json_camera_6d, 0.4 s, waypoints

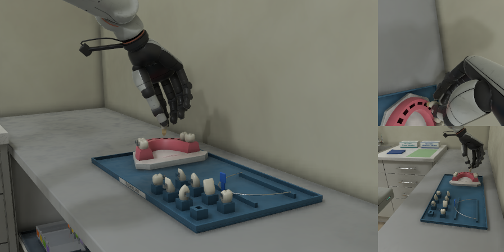R -60 -19 1206, 31 95 -7, 32 -3 95, 9, tips 21 52 176, 30 83 178, 6 82 178, -18 78 173, -39 81 155. Base. Camera 1159, -2 -98 -19
{"arm": {"position": [-0.060, -0.019, 1.206], "rotation": [-0.895, 0.320, 0.310, 0.317, -0.030, 0.948], "gripper": 0.009, "thumb": [0.021, 0.052, 0.176], "index": [0.030, 0.083, 0.178], "middle": [0.006, 0.082, 0.178], "ring": [-0.018, 0.078, 0.173], "little": [-0.039, 0.081, 0.155]}, "base": [0.000, 0.000, 0.000]}

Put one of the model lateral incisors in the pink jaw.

{"arm": {"position": [-0.058, -0.017, 1.205], "rotation": [-0.894, 0.317, 0.316, 0.317, -0.051, 0.947], "gripper": 0.006, "thumb": [0.022, 0.054, 0.175], "index": [0.030, 0.081, 0.177], "middle": [0.006, 0.082, 0.178], "ring": [-0.018, 0.078, 0.173], "little": [-0.039, 0.081, 0.155]}, "base": [0.000, 0.000, 0.000]}
